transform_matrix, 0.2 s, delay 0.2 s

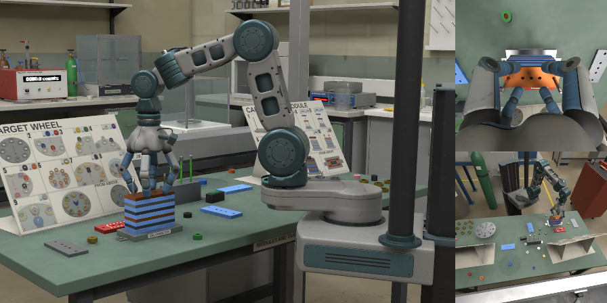R 559 68 980, 0 0 -100, 97 26 0, 59, tips 0 -39 157, 39 0 157, 0 39 157, -39 0 157. Base. Camera -112 1550 1342, 30 -94 -16, -95 -30 1
matrix: -0.255 0.967 0.002 0.559 0.967 0.255 0.001 0.068 0.000 0.002 -1.000 0.980; gripper: 0.059; thumb: 0.000 -0.039 0.157; index: 0.039 0.000 0.157; middle: 0.000 0.039 0.157; ring: -0.039 0.000 0.157
base: 0.000 0.000 0.000

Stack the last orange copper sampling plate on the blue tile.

matrix: -0.255 0.967 0.000 0.559 0.967 0.255 0.000 0.068 0.000 0.000 -1.000 0.980; gripper: 0.102; thumb: 0.000 -0.060 0.157; index: 0.060 0.000 0.157; middle: 0.000 0.060 0.157; ring: -0.060 0.000 0.157
